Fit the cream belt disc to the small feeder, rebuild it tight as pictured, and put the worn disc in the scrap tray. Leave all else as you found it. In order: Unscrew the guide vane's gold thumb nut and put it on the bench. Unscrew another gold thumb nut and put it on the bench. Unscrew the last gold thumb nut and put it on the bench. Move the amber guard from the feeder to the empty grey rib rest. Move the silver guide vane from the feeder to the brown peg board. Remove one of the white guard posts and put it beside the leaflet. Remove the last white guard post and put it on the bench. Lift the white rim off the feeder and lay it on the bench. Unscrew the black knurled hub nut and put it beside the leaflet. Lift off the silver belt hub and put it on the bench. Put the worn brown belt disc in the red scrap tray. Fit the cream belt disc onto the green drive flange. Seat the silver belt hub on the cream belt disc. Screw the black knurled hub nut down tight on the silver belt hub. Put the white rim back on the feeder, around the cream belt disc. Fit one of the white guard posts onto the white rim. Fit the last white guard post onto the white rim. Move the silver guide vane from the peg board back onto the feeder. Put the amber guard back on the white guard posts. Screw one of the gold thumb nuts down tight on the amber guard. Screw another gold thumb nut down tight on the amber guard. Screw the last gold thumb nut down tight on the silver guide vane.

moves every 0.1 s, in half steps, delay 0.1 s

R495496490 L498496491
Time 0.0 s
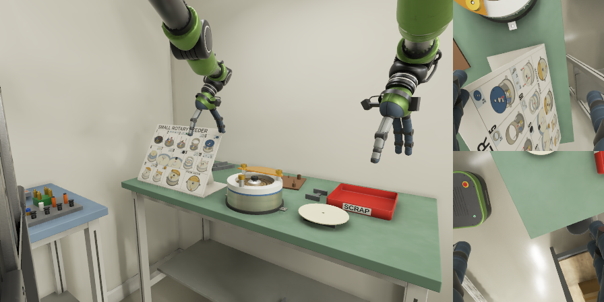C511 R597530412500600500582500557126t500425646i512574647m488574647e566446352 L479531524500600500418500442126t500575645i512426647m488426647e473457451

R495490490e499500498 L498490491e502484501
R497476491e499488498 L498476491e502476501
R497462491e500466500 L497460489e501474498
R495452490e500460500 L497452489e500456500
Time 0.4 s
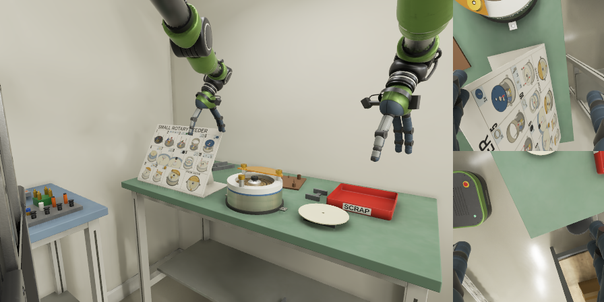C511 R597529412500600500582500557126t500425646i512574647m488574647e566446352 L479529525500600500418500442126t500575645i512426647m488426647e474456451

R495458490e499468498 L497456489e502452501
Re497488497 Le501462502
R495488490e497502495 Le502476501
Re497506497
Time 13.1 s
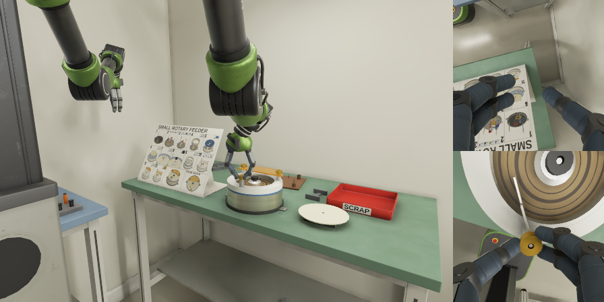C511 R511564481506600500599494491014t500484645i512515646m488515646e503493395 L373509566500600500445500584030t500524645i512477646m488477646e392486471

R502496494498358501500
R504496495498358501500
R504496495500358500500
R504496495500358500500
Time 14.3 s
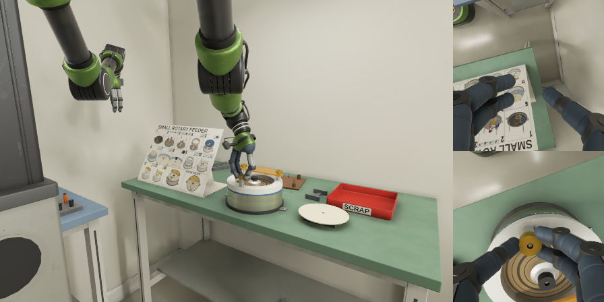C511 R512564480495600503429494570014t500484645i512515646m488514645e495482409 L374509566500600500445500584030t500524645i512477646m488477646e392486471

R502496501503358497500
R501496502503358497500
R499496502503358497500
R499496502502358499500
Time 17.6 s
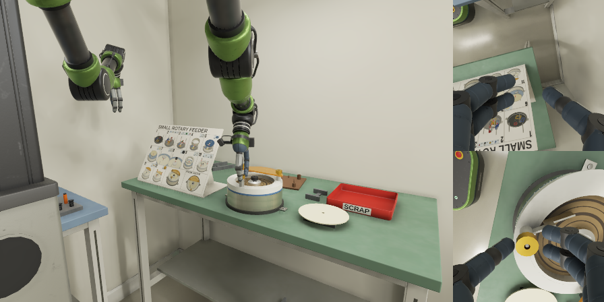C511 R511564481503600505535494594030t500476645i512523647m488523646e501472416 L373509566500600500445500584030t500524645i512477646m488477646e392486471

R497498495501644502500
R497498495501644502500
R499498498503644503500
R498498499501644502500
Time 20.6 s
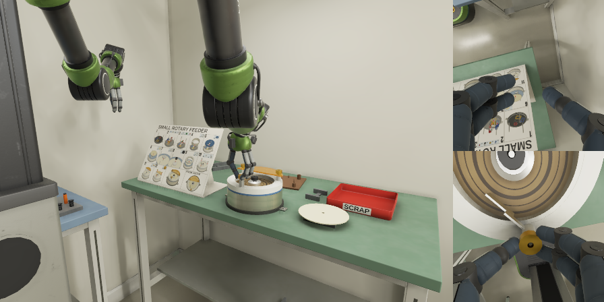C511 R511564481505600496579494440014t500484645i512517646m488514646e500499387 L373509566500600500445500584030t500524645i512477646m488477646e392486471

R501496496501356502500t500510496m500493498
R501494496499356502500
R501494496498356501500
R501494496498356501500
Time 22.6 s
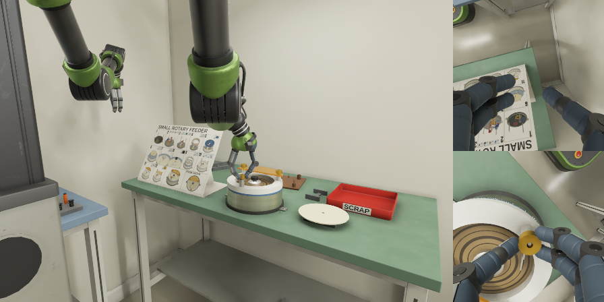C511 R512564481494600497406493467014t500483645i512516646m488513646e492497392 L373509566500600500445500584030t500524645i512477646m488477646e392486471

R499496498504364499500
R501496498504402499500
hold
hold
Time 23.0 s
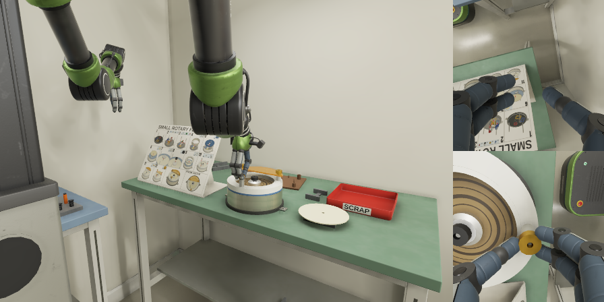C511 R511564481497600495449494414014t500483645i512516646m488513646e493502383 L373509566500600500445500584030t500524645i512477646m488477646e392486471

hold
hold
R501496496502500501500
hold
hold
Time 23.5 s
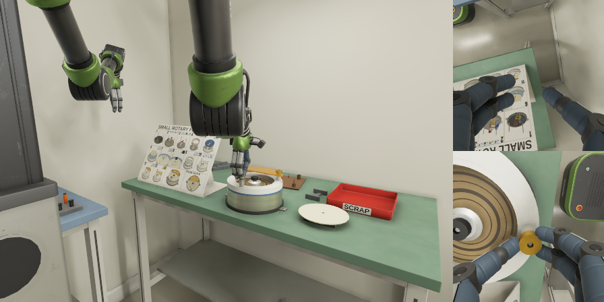C511 R511564481498600495453495412014t500484645i512516646m488514646e493502382 L373509566500600500445500584030t500524645i512477646m488477646e392486471

Rt500506498i500497499m500497499
R501496496500506500500t500501500i500500501m500499500
R501496496500526500500t500498500i500501500m500501500
R501496496500552500500t500497500i500503500m500503500
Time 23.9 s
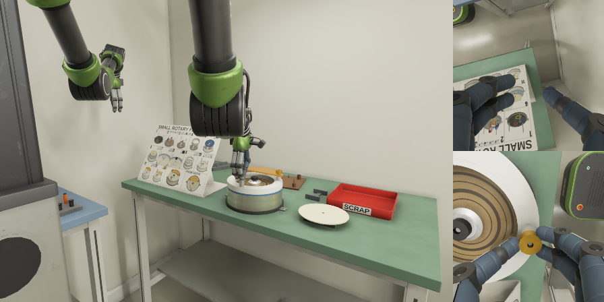C511 R511564481497600496451495413016t500483645i512517647m488515647e493502382 L373509566500600500445500584030t500524645i512477646m488477646e392486471

R502498494500586500500t500496499i500504499m500504499
R502498494500614500500t500494500i500506500m500508500
R501498496501632498500i500504500
R502496499499640498500
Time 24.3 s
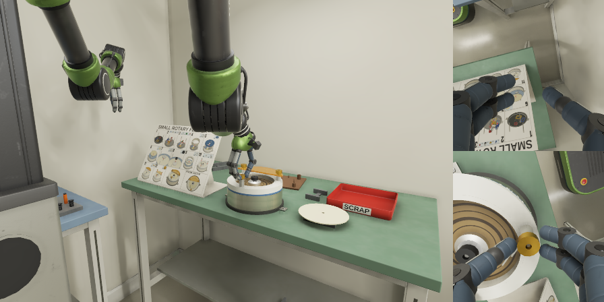C511 R511564481495600497415494447027t500477645i512521646m488520646e492501386 L373509566500600500445500584030t500524645i512477646m488477646e392486471

R501498496499644498500t500499500m500502500
R502498494499644498500
R500498494499644498500
R500496494498644499500
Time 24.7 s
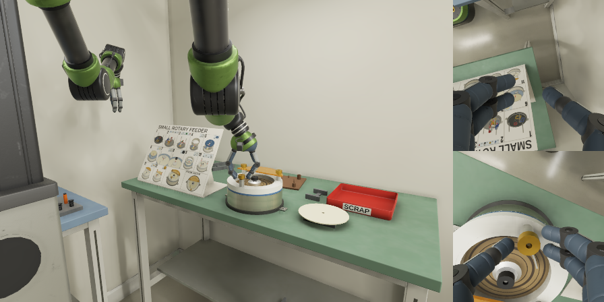C511 R512564481495600502404494526030t500476645i512523646m488523647e492493397 L373509566500600500445500584030t500524645i512477646m488477646e392486471

R500496494498644499500
R500494494498644499500
R498494493498642501500
R498494491499642502500
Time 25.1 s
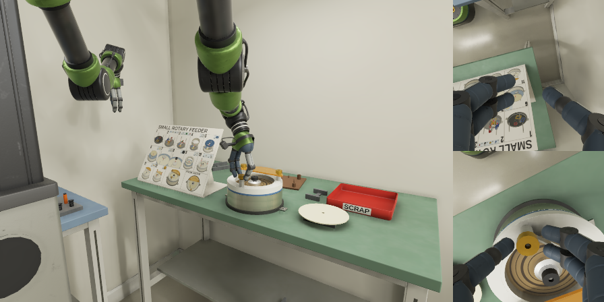C511 R511564481498600505455495589030t500476645i512523646m488523647e495481410 L373509566500600500445500584030t500524645i512477646m488477646e392486471

R498496493499644502500
R498496493499644502500
R497496495499644502500
R498496493501644502500
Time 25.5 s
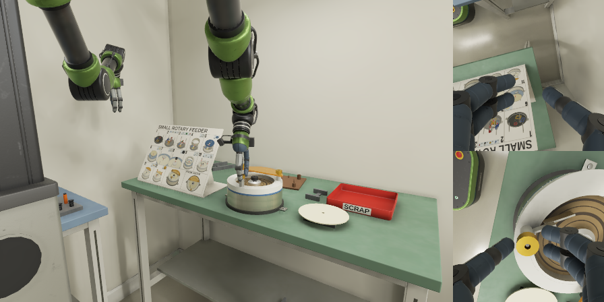C511 R511564481503600505535495594030t500476645i512523646m488523647e501473416 L373509566500600500445500584030t500524645i512477646m488477646e392486471

R497496495501644502500
R497498497501644502500
R497498497501644502500
R498498499501644502500
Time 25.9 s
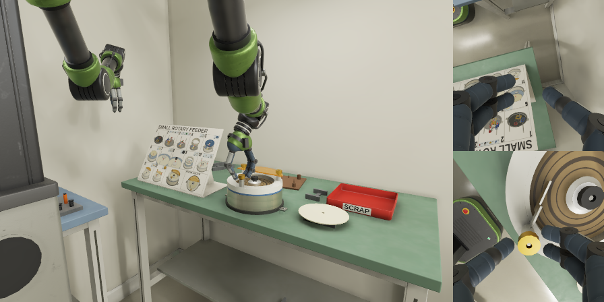C511 R511564481506600501593494537030t500476645i512523646m488523647e504483406 L373509566500600500445500584030t500524645i512477646m488477646e392486471

R498498499504644501500
R500498500504644501500
R501498498502644501500
R501498498502644501500
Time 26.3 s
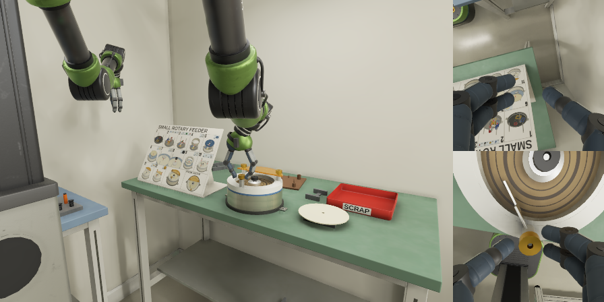C511 R511564481505600497590494457030t500476645i512523646m488523647e502495393 L373509566500600500445500584030t500524645i512477646m488477646e392486471

R501498498502642499500
R502498501504634499500
R501498502504596499500
R499498502504552499500
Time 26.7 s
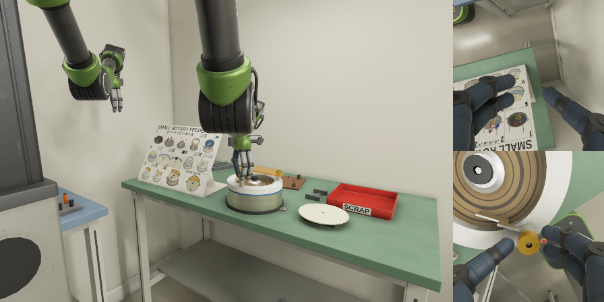C511 R511564481501600494531494405030t500476645i512523646m488523647e498501384 L373509566500600500445500584030t500524645i512477646m488477646e392486471

hold
hold
R501498496
hold
Rt500504500i500496500m500495500
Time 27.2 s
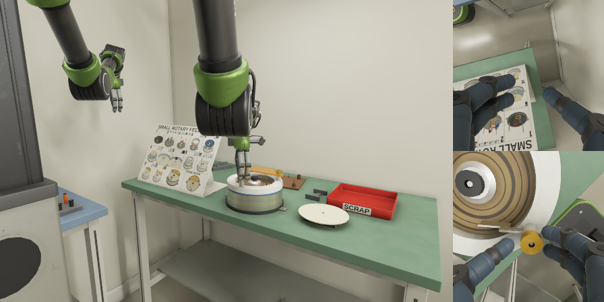C511 R511563482501600495517495402030t500476645i512523646m488523647e497502382 L373509566500600500445500584030t500524645i512477646m488477646e392486471

R501498496500498500500
Rt500504500i500496500m500495500
R501498496500496500500t500504500i500496500m500495500
R501498496500496500500t500504500i500496500m500495500
R501498496500494500500t500504500i500496500m500495500
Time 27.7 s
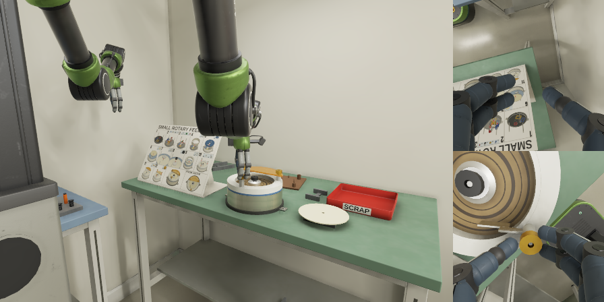C511 R511563481501600495518495402021t500480645i512518646m488518647e497502382 L373509566500600500445500584030t500524645i512477646m488477646e392486471

R499498496500484500500t500504500i500495500m500499500
R499498498500462500500t500502499i500499499m500497499
R499500496500432500500t500506497i500496498m500494497
R499500496500400500500t500507497i500495498
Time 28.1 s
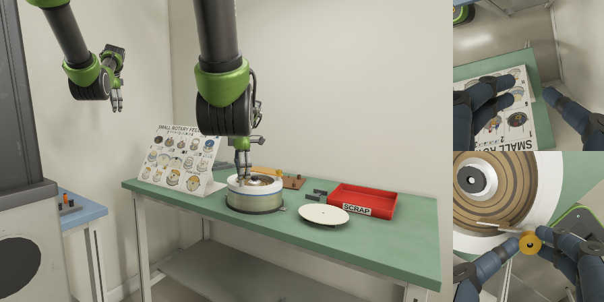C511 R511563481501600495527495404016t500482646i512516647m488516647e497502382 L373509566500600500445500584030t500524645i512477646m488477646e392486471

R499498496500376500500m500495498
R499496496501362502500t500507498m500495499
R499496496501358502500t500508497i500495498m500494498
R500498494501356502500t500509497i500494498m500493498
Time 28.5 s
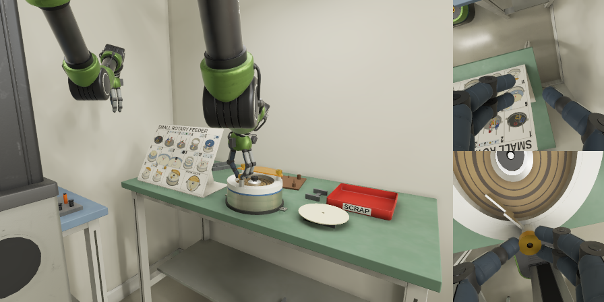C511 R511564481505600496579494439015t500483645i512515646m488515646e501498388 L373509566500600500445500584030t500524645i512477646m488477646e392486471

R500498494499356502500t500510497i500493498
R500496494498356501500
R500496494498358501500i500494498
R502496494498358501500
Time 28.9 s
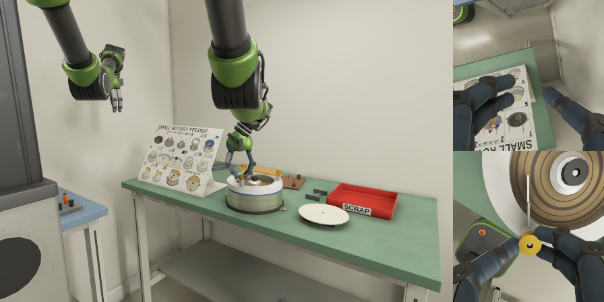C511 R511564481506600502598494517014t500483645i512515646m488514646e504489401 L373509566500600500445500584030t500524645i512477646m488477646e392486471

R502496494498358501500
R502496494498356499500
R502496494498356499500
R502496494499356498500
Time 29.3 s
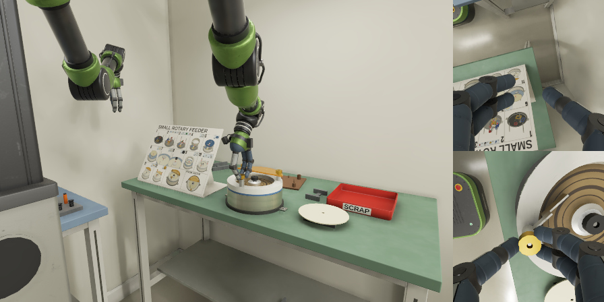C511 R511564481502600505554495584014t500483645i512515646m488514646e503476413 L373509566500600500445500584030t500524645i512477646m488477646e392486471

R504496495501356498500
R504496495501356498500
R504496495501356498500
R503496497501356496500
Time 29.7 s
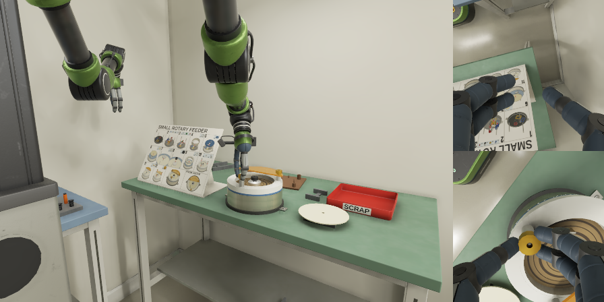C511 R511564480497600505475494597014t500483645i512515646m488514646e498477413 L373509566500600500445500584030t500524645i512477646m488477646e392486471

R503498497501356496500
R502498499501356496500
R501498498501356496500
R501498498501356496500
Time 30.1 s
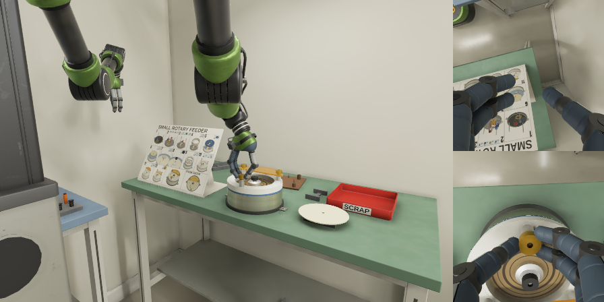C511 R512563481494600502412494547014t500483645i512515646m488514646e493489403 L373509566500600500445500584030t500524645i512477646m488477646e392486471

R501498498503356497500
R501498498502356499500
R499498498502356499500
R499498498504356499500
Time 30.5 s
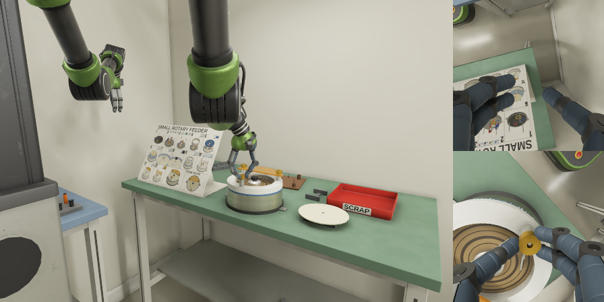C511 R512563481494600497406494467014t500483645i512515646m488514646e492498390 L373509566500600500445500584030t500524645i512477646m488477646e392486471

R500496500504382499500
R501496498504426499500
hold
hold
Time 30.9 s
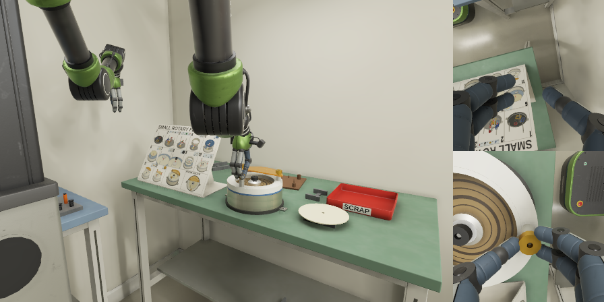C511 R511563481498600495449494414014t500483645i512515646m488514647e493502383 L373509566500600500445500584030t500524645i512477646m488477646e392486471

hold
R501498498502500501500
hold
hold
R501498496500502500500t500507497i500495498m500494498
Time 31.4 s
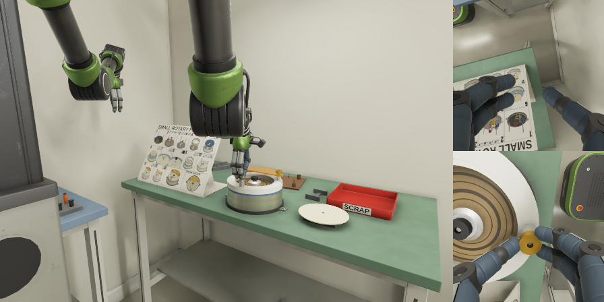C511 R511563481498600496453495412014t500484645i512515646m488515647e493502382 L373509566500600500445500584030t500524645i512477646m488477646e392486471

R501498496500506500500t500502499i500498499m500498499
R501498496500526500500t500499500i500501500m500501500
R501498496500550500500t500498500i500502500m500502500
R502498494500586500500t500497500i500504500m500503500
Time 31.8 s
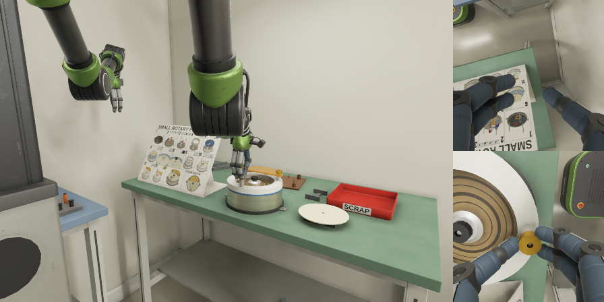C511 R512563481497600496446495416017t500482645i512516646m488516647e493502382 L373509566500600500445500584030t500524645i512477646m488477646e392486471

R502498494500614500500t500496500i500505500m500504500
R501498496501634498500t500494500i500506500m500506500
R501496496501642498500t500494500
R501496496501644498500t500498500
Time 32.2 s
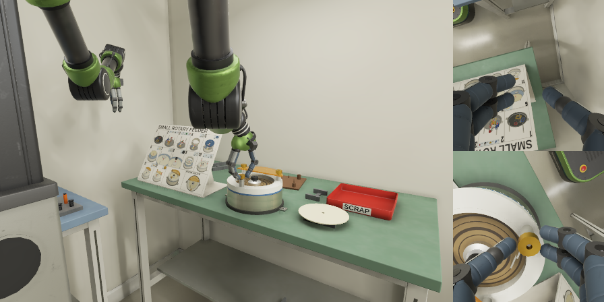C511 R512563481494600498406494465028t500477645i512521646m488521647e492499388 L373509566500600500445500584030t500524645i512477646m488477646e392486471

R501496496499644498500
R502496494498642499500
R500496494498642499500
R500496492498642499500
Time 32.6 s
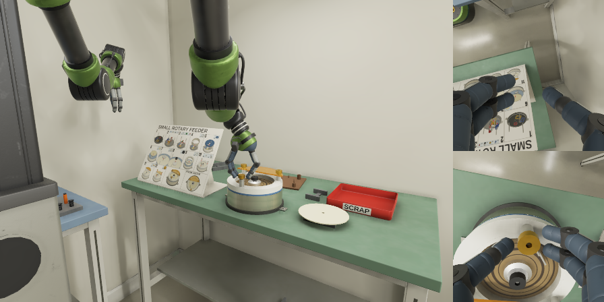C511 R512563481495600503411494546031t500475645i512523646m488523647e492491400 L373509566500600500445500584030t500524645i512477646m488477646e392486471

R498496493498644499500
R498496493498644501500
R498496493498644501500
R498496493499644502500
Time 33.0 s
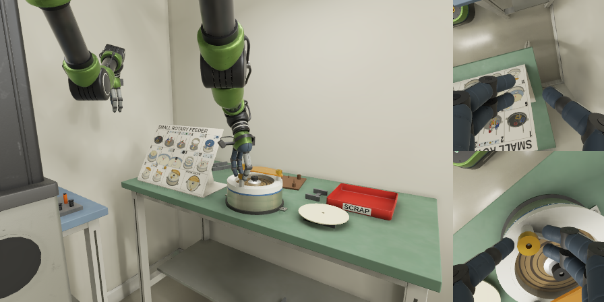C511 R511564481499600505474495596030t500476645i512523646m488523647e496479412 L373509566500600500445500584030t500524645i512477646m488477646e392486471

R498494493499644502500
R498496493499644502500
R497496495501644502500
R497498495501644502500
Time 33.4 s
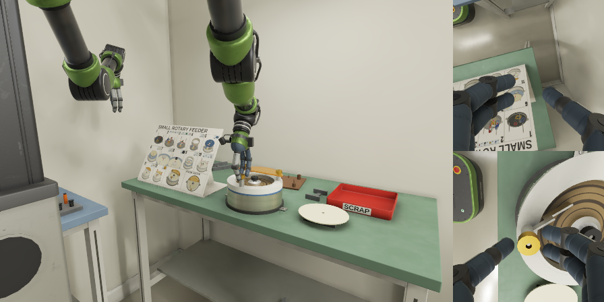C511 R511563481504600504553495584030t500476645i512523646m488523647e502475414 L373509566500600500445500584030t500524645i512477646m488477646e392486471

R497498497501644502500
R499498498501644502500
R498498499501644502500
R500498500504644501500
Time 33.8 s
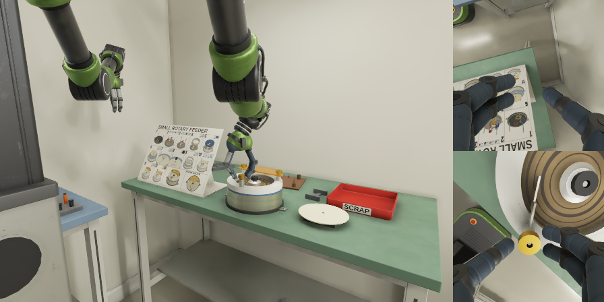C511 R511563481506600500598494517030t500476645i512523646m488523647e504487403 L373509566500600500445500584030t500524645i512477646m488477646e392486471

R500498500504644501500
R500498500504642501500
R500498500502642501500
R500498500502642499500
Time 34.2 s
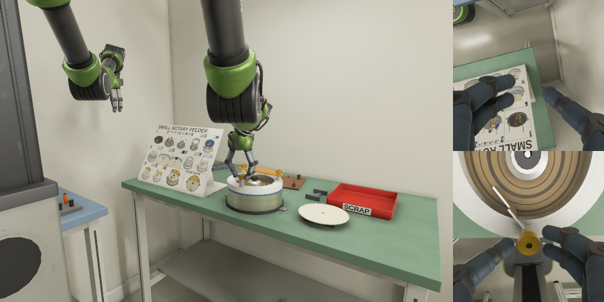C511 R511563481504600496579494439030t500476645i512523646m488523647e501497390 L373509566500600500445500584030t500524645i512477646m488477646e392486471

R502498501502636499500
R502496501504598499500
hold
R501498498
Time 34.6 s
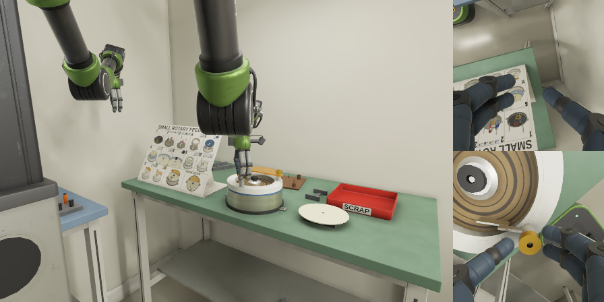C511 R511563481500600495521495402030t500476645i512523646m488523647e497502383 L373509566500600500445500584030t500524645i512477646m488477646e392486471

hold
hold
hold
Rt500505500i500496500m500494500
R499500496500498500500
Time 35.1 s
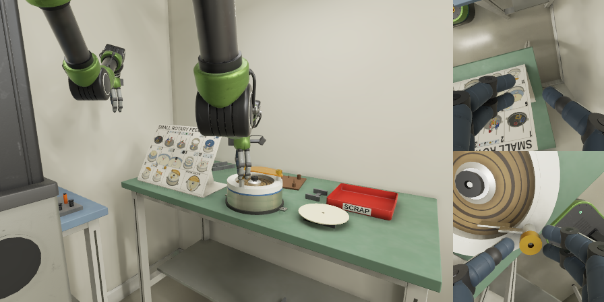C511 R511563481500600495518495402030t500476645i512523646m488523647e497502382 L373509566500600500445500584030t500524645i512477646m488477646e392486471

R499500496500496500500t500505500i500496500
Rt500505500i500496500m500494499
R501498496500496500500t500505500i500496500m500494499
R501498498500492500500t500505500i500496500m500495500
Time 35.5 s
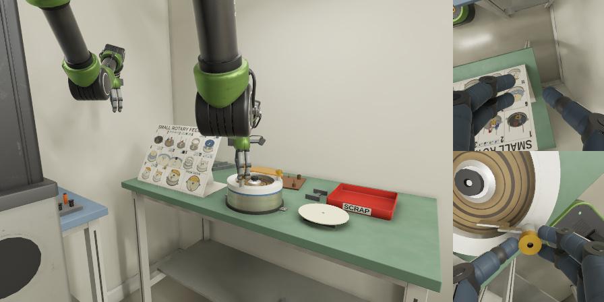C511 R511563481501600495519495402018t500482645i512518646m488516647e497502382 L373509566500600500445500584030t500524645i512477646m488477646e392486471

R501498498500472500500t500499500i500496500m500501500
R499498498500448500500t500503499i500499500m500498499
R499498496500414500500t500507497i500496498m500494497
R499498496500386500500t500512495i500493497m500491497
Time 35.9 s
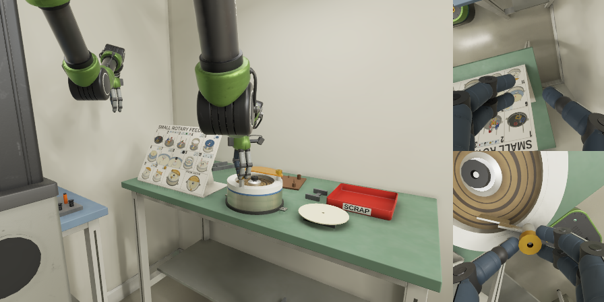C511 R511563481502600495537495407017t500482646i512517647m488515647e497502383 L373509566500600500445500584030t500524645i512477646m488477646e392486471

R499498496502368501500
R499496496501360502500
R500496494501358502500
R502496494499356502500
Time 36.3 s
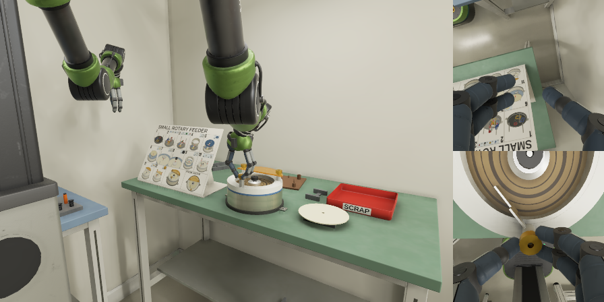C511 R511564481505600498590494457014t500484645i512516646m488514646e501497390 L373509566500600500445500584030t500524645i512477646m488477646e392486471

R502496494499356502500
R502496494499356502500
R502496494498358501500
R502496494498358499500
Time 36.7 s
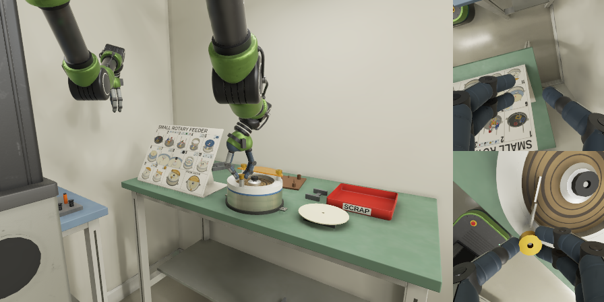C511 R511564480505600503593494538014t500484645i512516646m488514646e504487402 L373509566500600500445500584030t500524645i512477646m488477646e392486471

R502496494498358499500
R502496494498356499500
R502494494498356499500
R501494496498356499500
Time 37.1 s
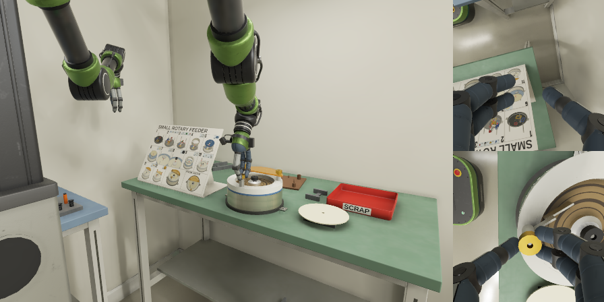C511 R511564480501600505536494593014t500483645i512515646m488514646e502476413 L373509566500600500445500584030t500524645i512477646m488477646e392486471

R501496496499356498500
R503496497501356498500
R501496496501356496500
R501496496501356496500
